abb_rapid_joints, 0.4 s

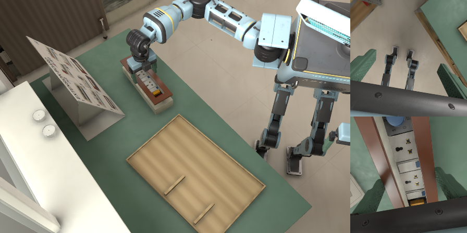R joints 109 122 -81 91 -84 89 -78, 173 -736 97, -1 -1 -100, -73 68 0, 89. L joints 148 15 -88 91 -65 97 -102, 462 17 259, 0 0 -100, 0 -100 0, 110. Torso joints 339. Base. Camera 1002 -358 1204, -50 -16 -85, -23 97 -4
T_ROB_R: MoveAbsJ [109.3,122.3,-80.6,90.7,-84.3,88.9,-78.2], vmax, fine, tool0;
T_ROB_R: g_MoveTo 88.9;
T_ROB_L: MoveAbsJ [147.6,14.7,-88.4,90.7,-64.8,97.4,-101.9], vmax, fine, tool0;
T_ROB_L: g_MoveTo 110.0;
Set_torso [338.6];
Set_base [0.0,0.0,0.0];

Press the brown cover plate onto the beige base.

T_ROB_R: MoveAbsJ [109.3,122.5,-81.9,91.2,-84.2,87.5,-77.6], vmax, fine, tool0;
T_ROB_R: g_MoveTo 79.2;
Set_base [-0.1,0.1,0.0];
